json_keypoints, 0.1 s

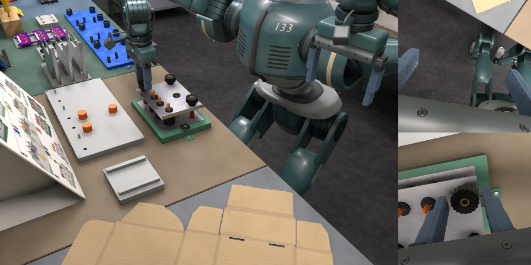R 364 -234 94, 0 0 -100, -22 -97 0, 42. L 308 319 284, 0 0 -100, 0 -100 0, 110. Base. Camera 958 595 657, -57 -57 -60, -71 70 0
{"right": {"points": [363.9, -234.0, 213.7, 370.8, -203.2, 93.8, 356.9, -264.0, 93.6]}, "left": {"points": [308.3, 319.2, 403.7, 308.6, 254.1, 283.7, 308.4, 384.1, 283.6]}, "base": [0.0, 0.0, 0.000]}

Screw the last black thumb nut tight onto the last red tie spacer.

{"right": {"points": [363.6, -233.7, 214.2, 355.5, -203.4, 94.3, 372.2, -263.5, 94.2]}, "left": {"points": [308.4, 319.3, 403.5, 308.6, 254.2, 283.5, 308.5, 384.2, 283.4]}, "base": [0.1, 0.0, 0.000]}
